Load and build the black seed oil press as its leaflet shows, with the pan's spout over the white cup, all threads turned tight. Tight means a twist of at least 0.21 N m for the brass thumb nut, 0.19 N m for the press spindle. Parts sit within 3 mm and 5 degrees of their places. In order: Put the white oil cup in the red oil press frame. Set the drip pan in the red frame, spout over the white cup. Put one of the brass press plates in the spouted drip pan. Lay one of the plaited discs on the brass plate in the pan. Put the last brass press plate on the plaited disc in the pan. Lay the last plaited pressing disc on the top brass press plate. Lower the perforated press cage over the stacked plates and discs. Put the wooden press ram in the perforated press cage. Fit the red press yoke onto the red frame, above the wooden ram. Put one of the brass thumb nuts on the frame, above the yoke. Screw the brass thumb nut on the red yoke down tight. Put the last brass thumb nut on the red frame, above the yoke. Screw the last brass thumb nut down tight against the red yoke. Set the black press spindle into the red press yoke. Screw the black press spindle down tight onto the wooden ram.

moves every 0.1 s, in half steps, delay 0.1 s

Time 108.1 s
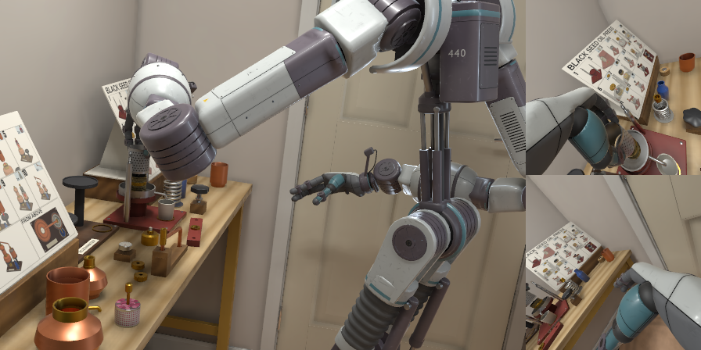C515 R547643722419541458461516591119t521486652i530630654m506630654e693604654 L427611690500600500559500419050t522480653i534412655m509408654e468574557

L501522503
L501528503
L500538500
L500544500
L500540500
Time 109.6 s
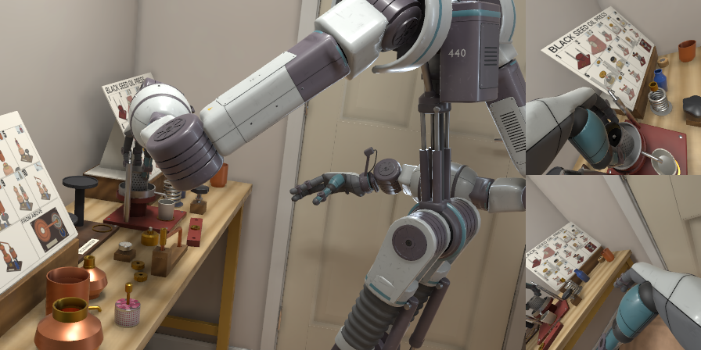C515 R547643722419541458461516591119t521486652i530630654m506630654e693604654 L427627690500600500559500419050t522480653i534411655m509408654e471578558

Lt500496500i500502500m500502500
Lt500501500i500499500m500499500
hold
Lt500501500i500499500m500499500
L500500500i500499500m500499500
Lt500503500i500497500m500497500
Lt500506500i500492500m500493500
Lt500504500i500491500m500494500
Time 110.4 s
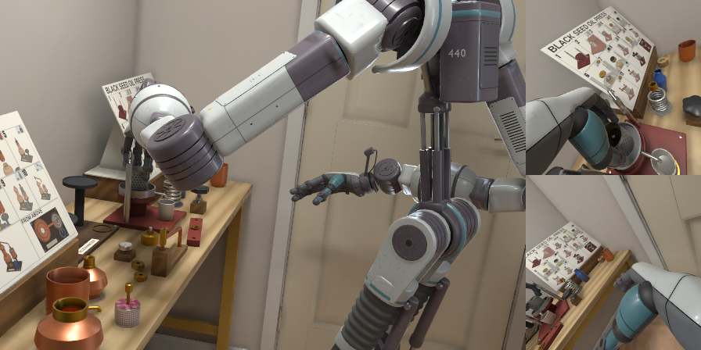C515 R547643722419541458461516591119t521486652i530630654m506630654e693604654 L427627690500600500559500419055t522483653i534409655m509406655e471578558

Lt500501500
L500498500t500498500
L500490500t500497500
L500476500t500497500i500502500m500502500
L500452500502502501500t500497500m500501500
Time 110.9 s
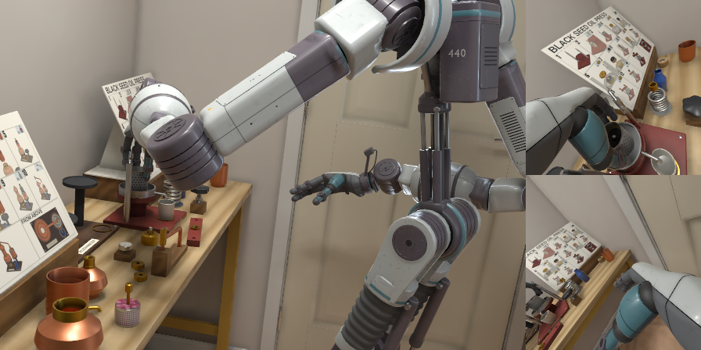C515 R547643722419541458461516591119t521486652i530630654m506630654e693604654 L427626690500600500559500419065t522485653i534400655m509400655e471578558

L502432504503504502500t500493499i499504499m500503499
L504414512507506507500t499500500i500501500m500501500
L511408524516510512500t500496500i500503500m500503500
L515410540522512518500t500501500i500499500m500501500
L520422555524512522500
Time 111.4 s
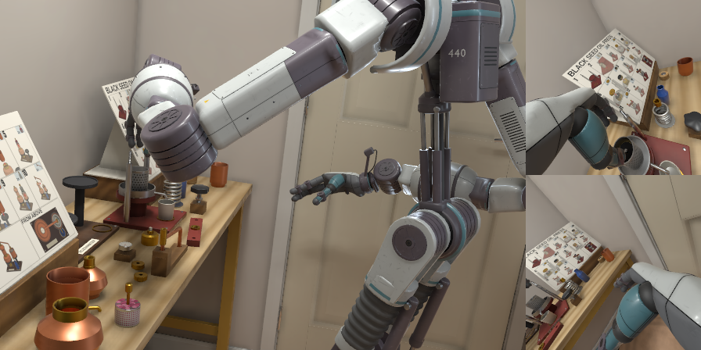C515 R547643722419541458461516591119t521486652i530630654m506630654e693604654 L428607693494600507555509417058t521481653i534403655m509402654e468574556

L525438570526514523500m500499500
L528452584523514524500t500501500
L531468595520514522500e503528559
L532480600514516518500
L530492603506516513500
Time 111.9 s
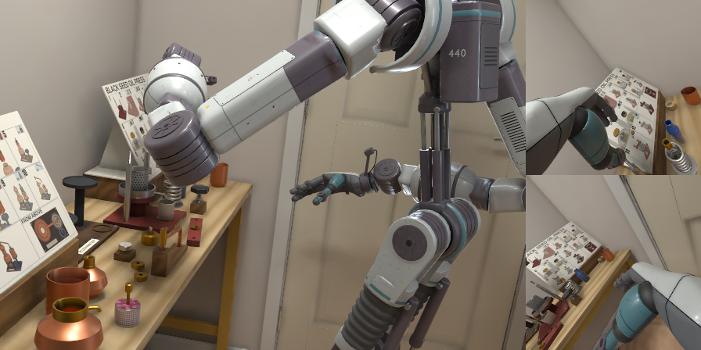C515 R547643722419541459461516591119t521486652i530630654m506630654e693604654 L433591713477593528540535415058t521481653i534403654m509403654e469578565

L529500605500516507500
L529508605497516505500
L530516603497516505500
L531524602496516507500
L529530601496516507500
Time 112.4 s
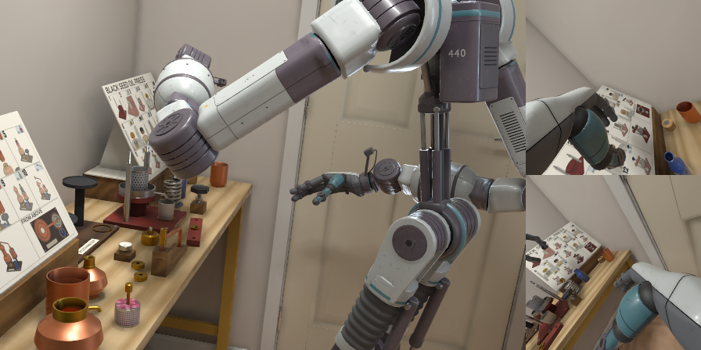C515 R547643722419541459461516591119t521486652i530630654m506630654e693604654 L441592741474591532524538411058t521481653i534403654m509403654e467581590

L527536600497516505500
L525544596495516504500
L524554593490516501500
L522558589484516495500
L519564583479514489500
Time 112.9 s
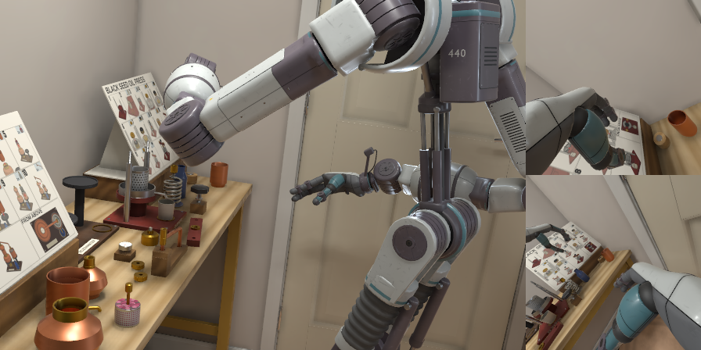C515 R547643722419541459461516591119t521486652i530630654m506630654e693604654 L448603767475592530509533406058t521481653i534403654m509403654e469580614

L514572575475514484500
L513580567472514480500
L509586557472512480500
L508594543476510482500
L506598532481510486500
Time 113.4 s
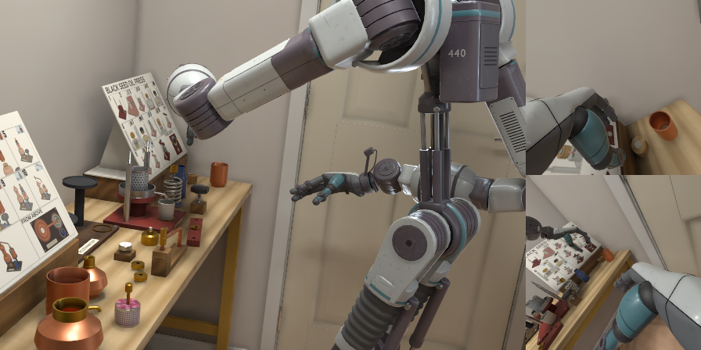C515 R547643722419541459461516591119t521486652i530630654m506630654e693604654 L452623786492599509499509400058t521481653i534403654m509403654e474570644

L503590518489508491500
L499574509495504497500
L497554501
L500534500
L498516499
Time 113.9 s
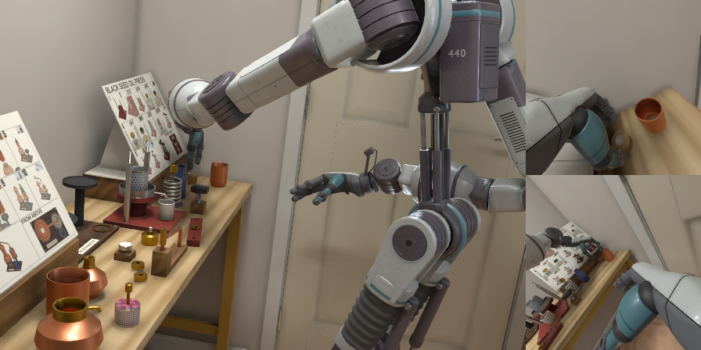C515 R547643722419541459461516591119t521486652i530630654m506630654e693604654 L454644790501600499493499400058t521481653i534403654m509403654e485568660

hold
hold
hold
hold
L499506502500502500500
L498512503
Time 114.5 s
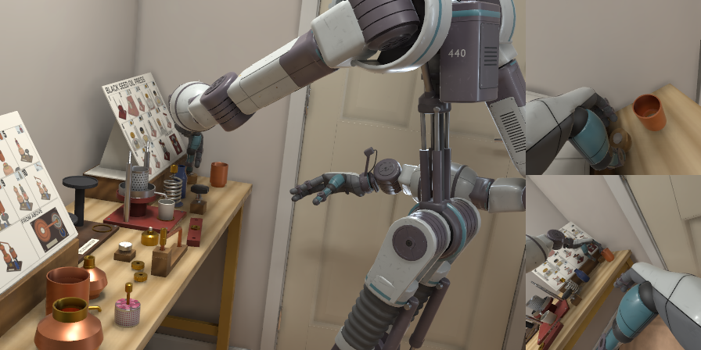C515 R547643722419541458461516591119t521486652i530630654m506630654e693604654 L454647790500600500493500400058t521481653i534403654m509403654e486569661

L498522503
L499528502e504492512
L500526500e501490510
L498516499e501492506
L500508500e502496504
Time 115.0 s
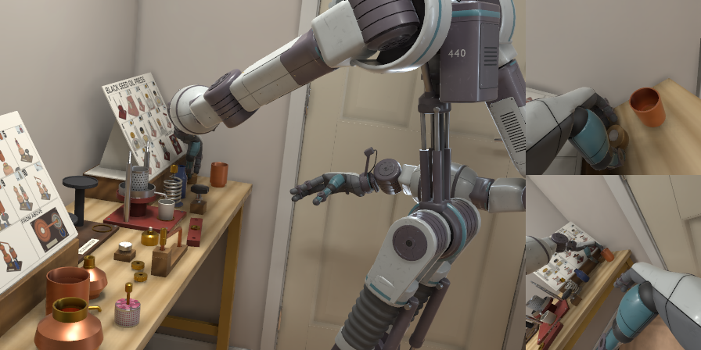C515 R547643722419541459461516591119t521486652i530630654m506630654e693604654 L453652790500600500493500400058t521481653i534403654m509403654e488567664

hold
hold
Lt500498500i500502500m500502500
Lt500495500i500505500m500505500
hold
Lt500496500i500505500m500505500
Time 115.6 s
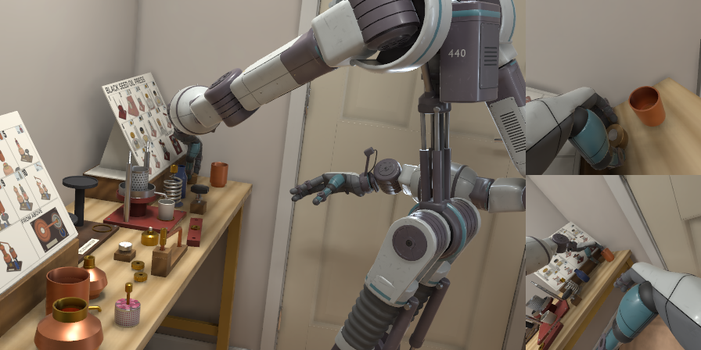C515 R547643722419541458461516591119t521486652i530630654m506630654e693604654 L453653790500600500493500400055t521479653i534405655m509405654e488567665

Lt500496500i500505500m500505500
Li500505500m500505500
Lt500496500i500505500m500505500
Lt500501500i500505500m500499500
Lt500497500i500501500m500501500
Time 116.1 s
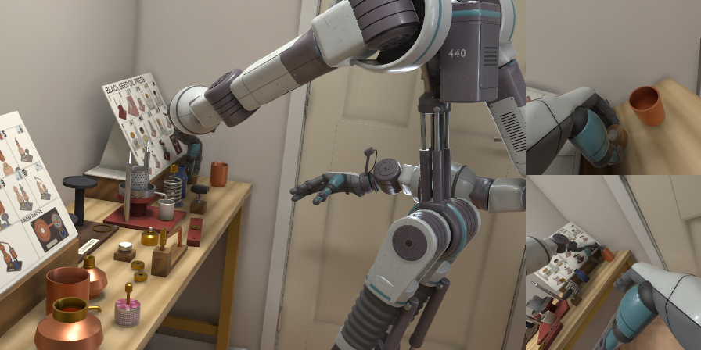C515 R547643722419541458461516591119t521486652i530630654m506630654e693604654 L453653790500600500493500400043t522475653i534412655m509411655e488567665

Lt500491499i500502500m500503499
Lt501485497i499504499m500507498
Lt501485497i499506498
Lt501485497i499508498m500509498
hold
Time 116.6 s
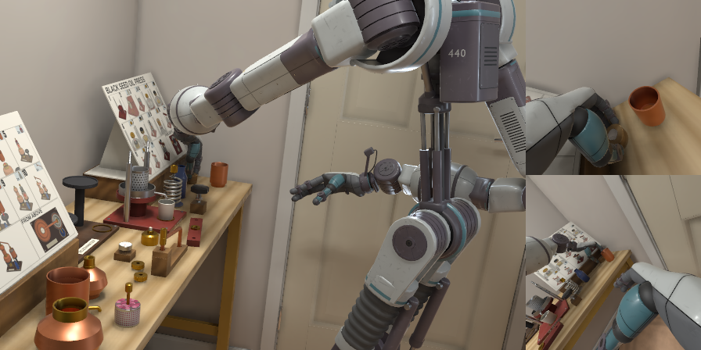C515 R547643722419541458461516591119t521486652i530630654m506630654e693604654 L453653790500600500493500400041t522473653i534412655m509411654e488567665

hold
L500488500
L498474499
L496452491
L496434481
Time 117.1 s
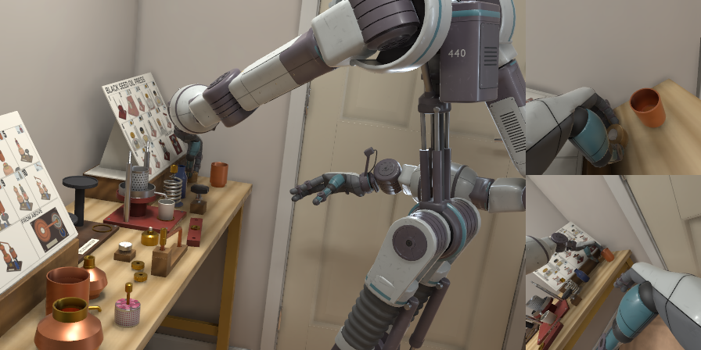C515 R547643722419541458461516591119t521486652i530630654m506630654e693604654 L453651790500600500493500400041t522473653i534413654m509412655e487567663

L491420461
L486412444
L481418429e433492407
L480424422e438490407
L479430414499496497500e444492404
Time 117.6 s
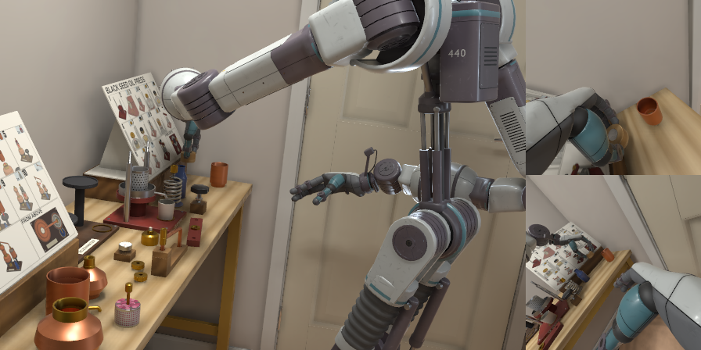C515 R547643722419541458461516591119t521486652i530630654m506630654e693604654 L450630779499600500493500400041t522473653i534413654m509412655e472566644

L478436411499492497500e453492402
L476440407499484497500e458492401
L474444406499478497500e464492400
L473450403499472497500
L473452403498470499500
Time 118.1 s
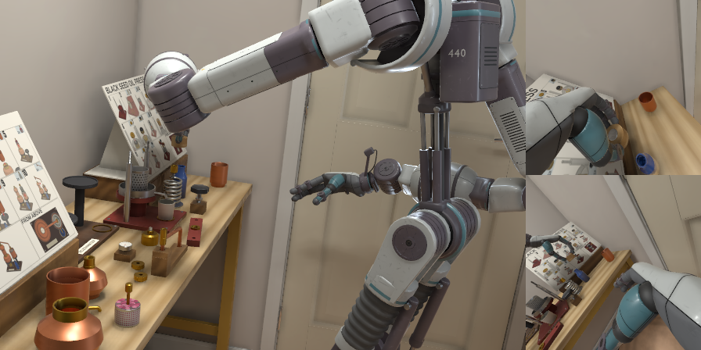C515 R547643722419541458461516591119t521486652i530630654m506630654e693603654 L445613756499600501504501400041t522473653i534413654m509412655e459564617

L474456401498468499500
L473458400498466499500
L472464398498464499500
L470468397498464499500e493484406
L469474395498466499500e494482407
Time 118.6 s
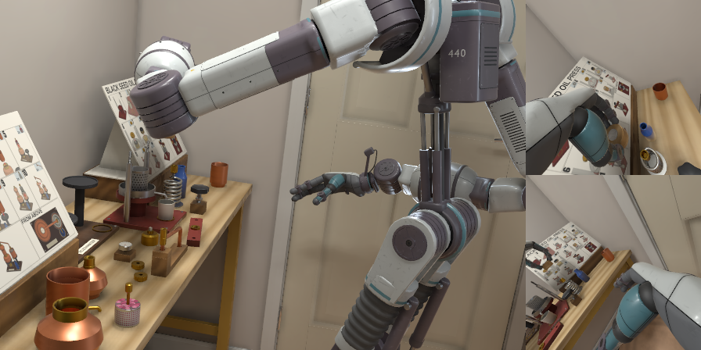C515 R547643722419541458461516591119t521486652i530630654m506630654e693603654 L438602729499600501534501406041t522473653i534413654m509412655e455563591

L467480394498468499500e499482407
L470496394498470499500e506486407
L470504397498472499500e511484408
L473528408498478499500
L477550424498484499500
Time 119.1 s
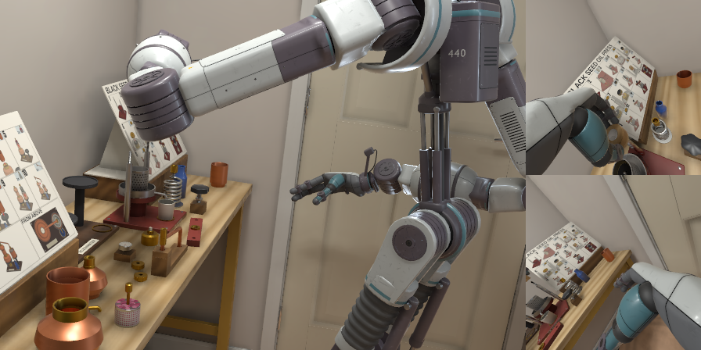C515 R547643722419541458461516591119t521486652i530630654m506630654e693604654 L430598701500600501559501420041t522473653i534413654m509412655e456558566

L486568451
L492570476500496500500
L498556492
L498534499499500502500
L500516500
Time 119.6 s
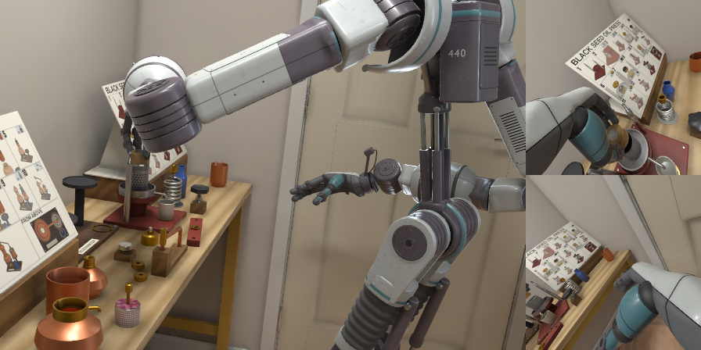C515 R547643722419541458461516591119t521486652i530630654m506630654e693604654 L426613689500600500566500425041t522473653i534413654m509412655e460561555

hold
hold
hold
hold
L501504503499500502500
L501510503499500506500
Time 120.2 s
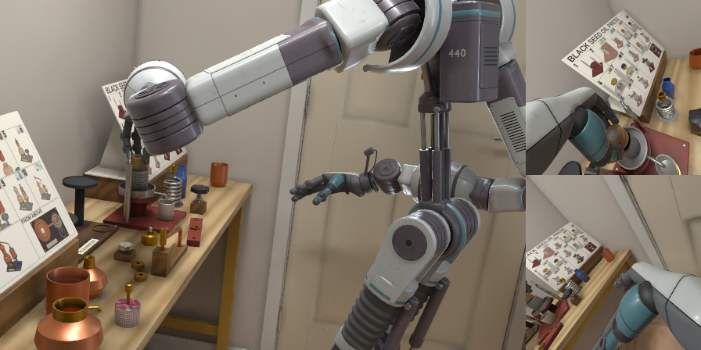C515 R547643722419541458461516591119t521486652i530630654m506630654e693604654 L426615689500600500565500424041t522473653i534413654m509412655e461562555

L499518502
L500522500
L500520500
L500518500
hold
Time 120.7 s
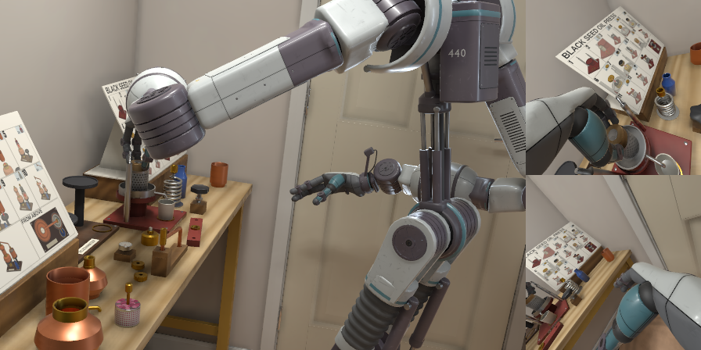C515 R547643722419541458461516591119t521486652i530630654m506630654e693604654 L426620690497600499565501424041t522473653i534413654m509412655e462564556

hold
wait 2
Lt501493499i500504500m500504499
Lt501500500i500501500m500501500
L500500500t500501500i500499500m500499500
hold
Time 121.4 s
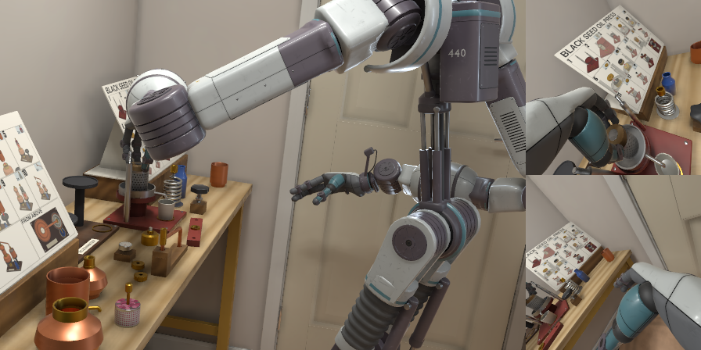C515 R547643722419541458461516591119t521486652i530630654m506630654e693604654 L426621689497600499565501424042t522474653i534413655m509412655e462564556

Lt499500500i500498500m500498500
Lt500501500
Lt500505500i500495500m500495500
Li500495500m500495500
Lt500502500
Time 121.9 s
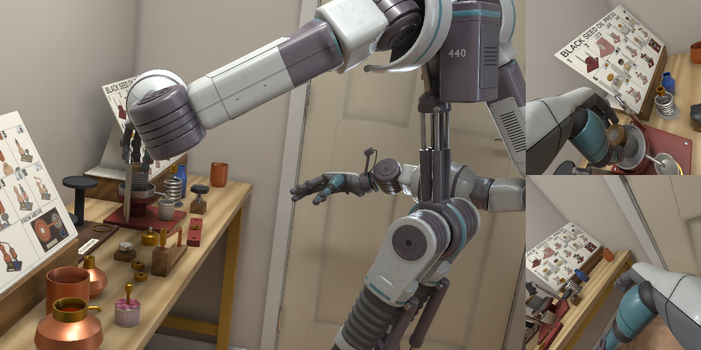C515 R547643722419541458461516591119t521486652i530630654m506630654e693604654 L426621689497600499565501424047t522477653i534410655m509409655e462564556

hold
L500494500
L500484500e493488500
L508474495500498500500t500495500i499504500m500505500
L521468489502492501500t500494500i499506500m500506500
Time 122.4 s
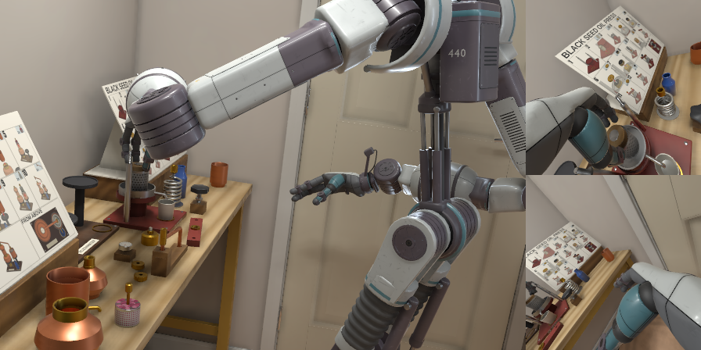C515 R547643722419541458461516591119t521486652i530630654m506630654e693604654 L426619689497600499565501424053t522479653i534406655m509405655e461563556

L539470482507486507500t500498500i500501500m500501500
L556474474513480513500t500494499i500502499m500502499
L568482467518476513500t499500500i500501500
L573488466519474514500t500499500i500502500m500503499
L573496466517472511500t500495499i500504500m500504499e535530467
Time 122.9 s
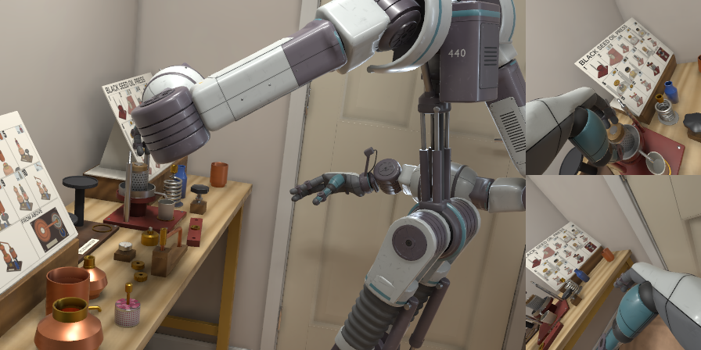C515 R547643722419541458461516591119t521486652i530630654m506630654e693603654 L437612684489599507575513435042t522472653i534410654m509410654e465565547

L576504465511468505500t501489498i500506499m500506499e534536483
L576514465508464498500t500501500i500499500m500500501e535544496
L573524466507462497500i500497500e540552504
L570542468506464494500e543560510
L560554472504464493500e547564515
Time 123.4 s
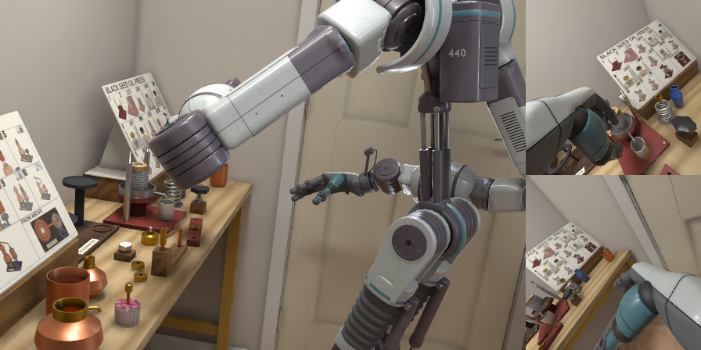C515 R547643722419541458461516591119t521486652i530630654m506630654e693603654 L456614676482597514590522462038t522470653i534412654m509413654e475575542

L549566479499464490500e546562524
L535568486493468484500e540556534
L523574493488472481500e531550541
L514578497485474479500e528548546
L507572500486476482500e525540544
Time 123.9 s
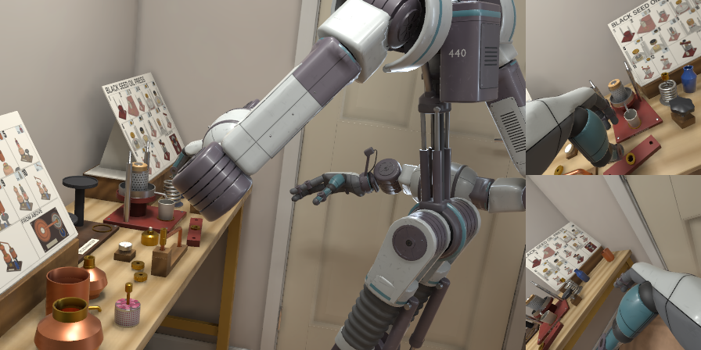C515 R547643722419541458461516591119t521486652i530630654m506630654e693604654 L468631670490599509599511491041t522473653i534411654m509412655e486590548

L503572499490480486500e524532534
L503560499494486491500e518524521
L501542498
L500522500
L500508500
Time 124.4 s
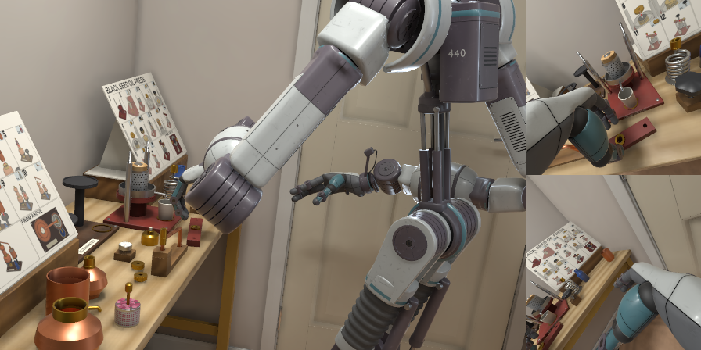C515 R547643722419541458461516591119t521486652i530630654m506630654e693604654 L470647669500600500600500506041t522473653i534411654m509412655e492597555

hold
hold
hold
hold
L500508500
L500518500
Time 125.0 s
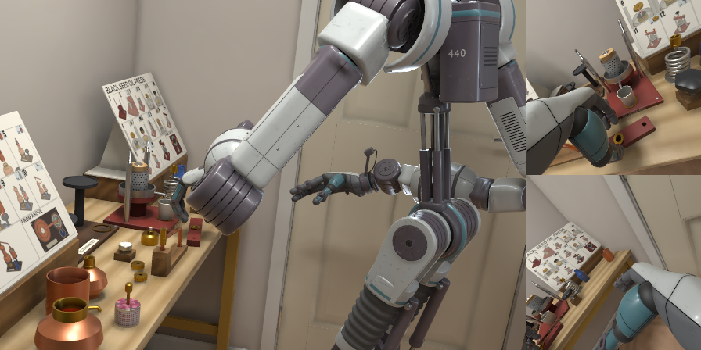C515 R547643722419541458461516591119t521486652i530630654m506630654e693604654 L470649669500600500600500506041t522473653i534411654m509412655e492597555

L500528500
L498534499
L498530499
L498522499
L500512500
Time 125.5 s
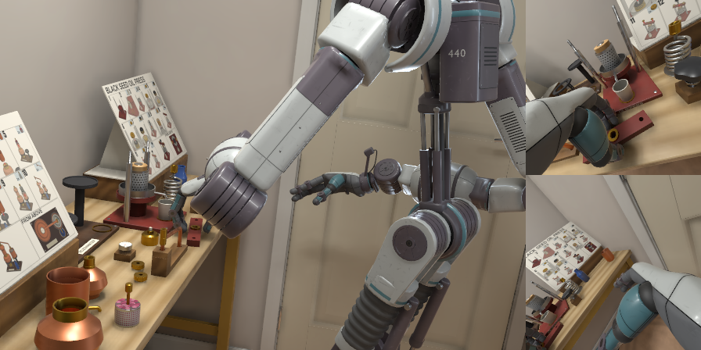C515 R547643722419541458461516591119t521486652i530630654m506630654e693604654 L470656669500600500600500506041t522473653i534411654m509412655e494599555

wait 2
Lt500498500i500501500m500502499
Lt500495500i500504500m500506499
Lm500505500
Lt500496500i500504500m500504500
Lt500501500i500504500m500499500
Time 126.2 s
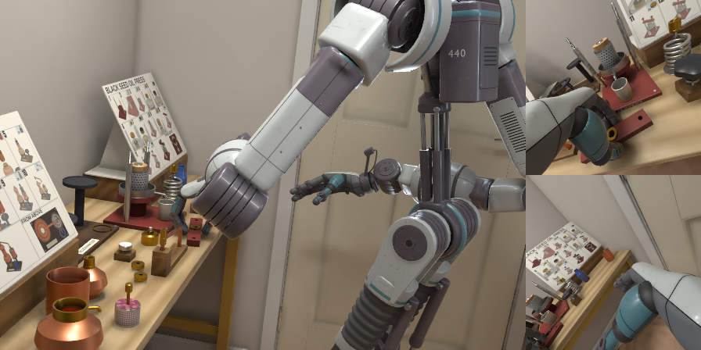C515 R547643722419541458461516591119t521486652i530630654m506630654e693604654 L470657669500600500600500505034t522469653i534414654m509416654e494599555

Lm500499500
Li500504500
Lt500495499i500501499m500503499
Lt501485497i499505499m499507498
Lt502476494i499510497m499511496
Lt502476493i498511497m499511496
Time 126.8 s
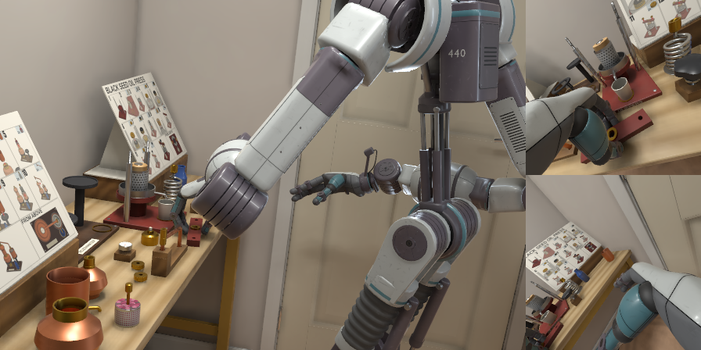C515 R547643722419541458461516591119t521486652i530630654m506630654e693604654 L470657669500600500600500505030t522467653i534417654m509417654e494599555

Lt502476493i499512497m499512496
hold
Li499512497
hold
L500498500
L500488500
L498476499e487490501
L494450501
L490428505
L481408512498502499500
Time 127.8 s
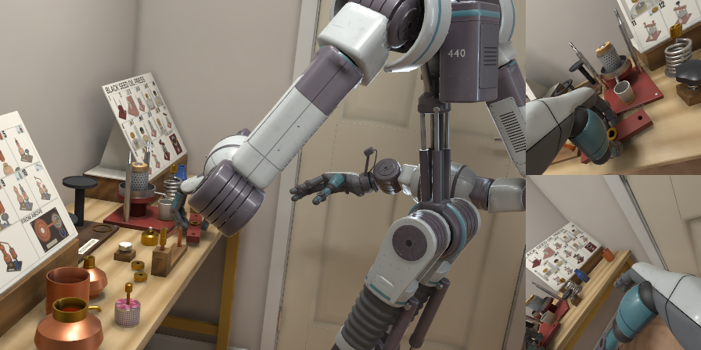C515 R547643722419541459461516591119t521486652i530630654m506630654e693604654 L469652669500600500600500506029t521467653i534418654m508418654e492598555

L469398519498506499500e458476521
L457400523500516500500e450464516
L448408527500524500500e446456511
L440412528500526500500e446454511
L435414532500522500500e450456516
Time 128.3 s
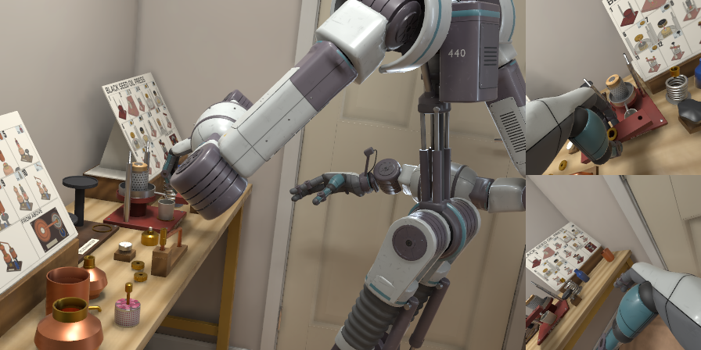C515 R547643722419541459461516591119t521486652i530630654m506630654e693604654 L460628674500600500600500495029t521467653i534418654m508418654e482590558

L432420533500514500500e455462526
L427422534e461468537
L424430535e464474543
L421434536e464474546
L428444533e469474542
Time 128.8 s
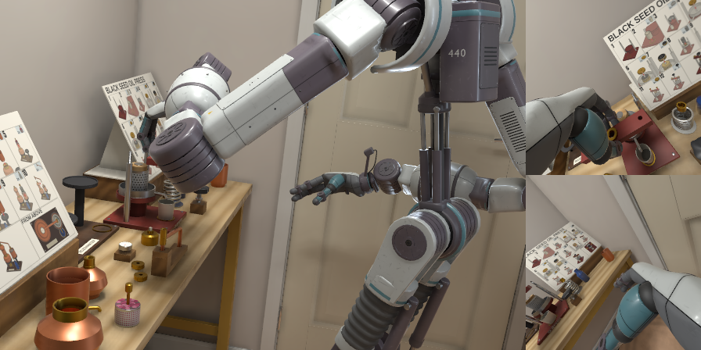C515 R547643722419541459461516591119t521486652i530630654m506630654e693604654 L441608683500600500599500484029t521467653i534418654m508418654e470581566

L437456529e476478535
L455478519e486486522
L472502511e494496510
L488514504
L497516501
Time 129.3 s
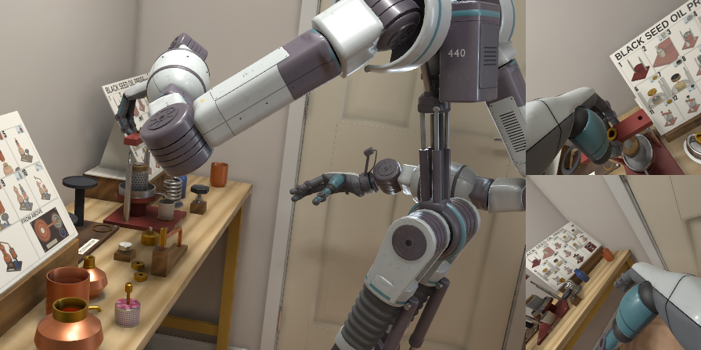C515 R547643722419541458461516591119t521486652i530630654m506630654e693604654 L426600689501600500599499484028t521467653i534418654m508418654e465576574

L501510498
hold
hold
hold
hold
L503502499
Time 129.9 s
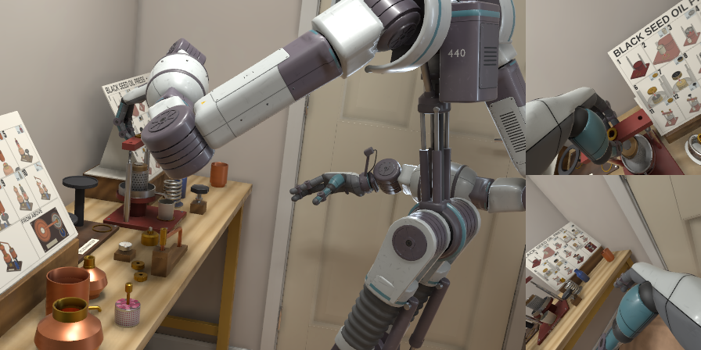C515 R547643722419541458461516591119t521486652i530630654m506630654e693604654 L426603690500600500599500484029t521467653i534418654m508418654e466577574

L503510499
L503518499
L500522500
L500526500
L503526499
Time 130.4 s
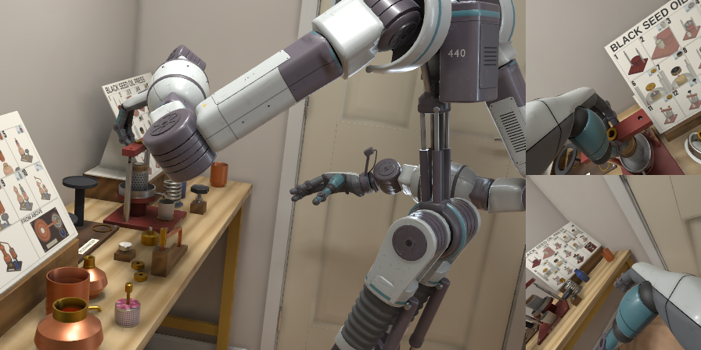C515 R547643722419541458461516591119t521486652i530630654m506630654e693604654 L426608689500600500599500484029t521467653i534418654m508418654e467579573

L503520499
L502512501
L500504500
hold
hold
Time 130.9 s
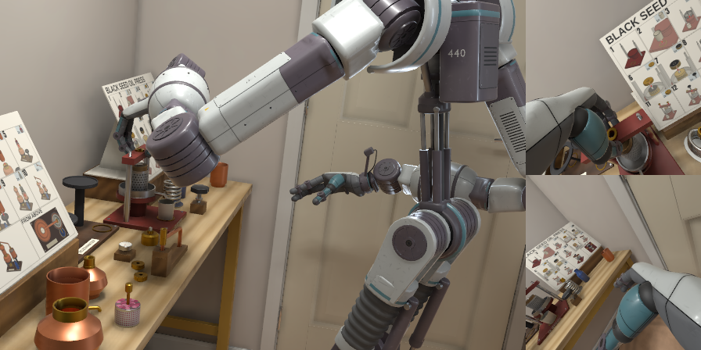C515 R547643722419541458461516591119t521486652i530630654m506630654e693604654 L426613689500600500599500484028t521467653i534418654m508418654e469581573

L500502500t500488497i499506498m500506498
Lt501500500i500500501m500501500
L501500498500502500500t500501500i500499500m500499500
Li500499500
L500502500t500500499m500499500
Lt500501500i500499500m500499500
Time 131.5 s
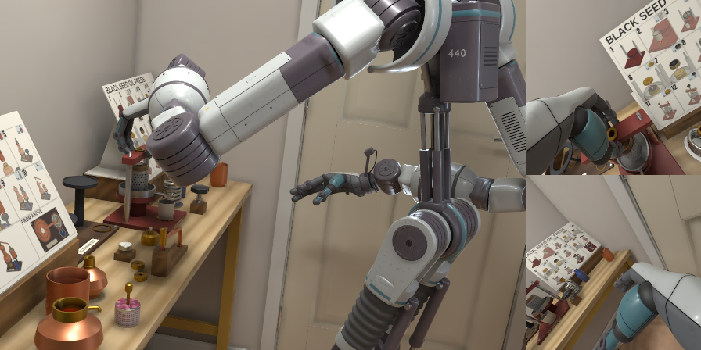C515 R547643722419541458461516591119t521486652i530630654m506630654e693604654 L426613689500600500599500483032t522469653i534416654m509416654e469581572

Lt500504500i500496500m500496500
Li500496500
Lm500497500
hold
L500494500m500499500
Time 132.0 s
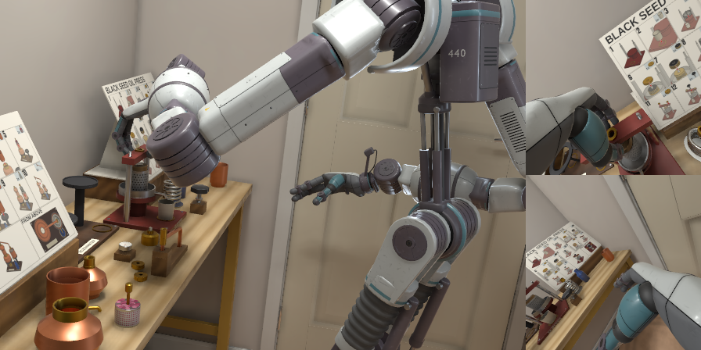C515 R547643722419541458461516591119t521486652i530630654m506630654e693604654 L426613689500600500599500483040t521473653i534412654m509412654e469581572

L500484500
L502468497t500498500i500501500m500501500
L503456492t500495500i500502500m500503500e486480496
L505454473t500501500i500499500m501500500
L510462443t500498500i500502500m500501500
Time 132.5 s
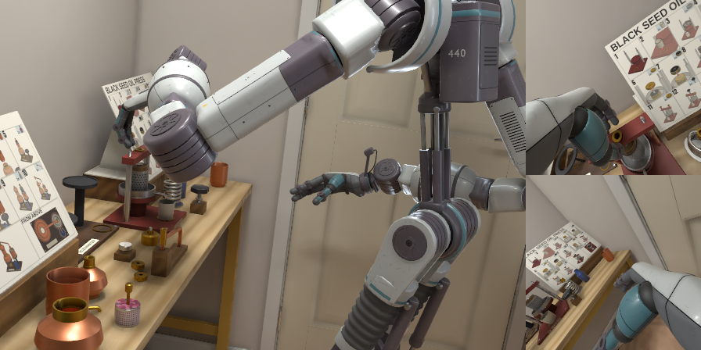C515 R547643722419541459461516591119t521486652i530630654m506630654e693604654 L427606688500600500599500483036t522470653i534413654m509414654e467579572

L519478417t500501500i500499500m500499500
L521490402
L522500396i500499500
L522508396e520456385
L521514398e522446386
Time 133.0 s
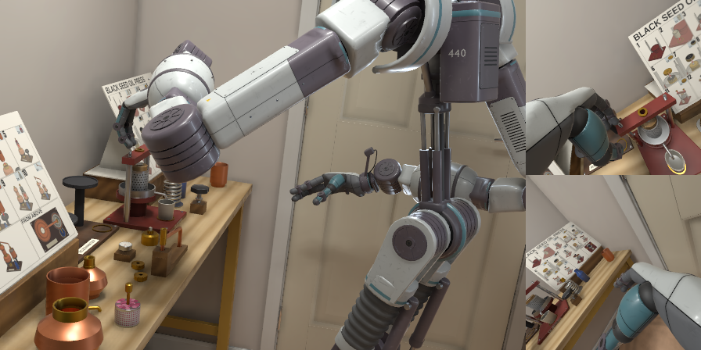C515 R547643722419541458461516591119t521486652i530630654m506630654e693603654 L432602665500600501599501483038t522471653i534412655m509413654e469572550

L522518396e526436387
L522522396e529426389
L521524398498498499500e528412395
L521530398e525396403
L520532400e520378411
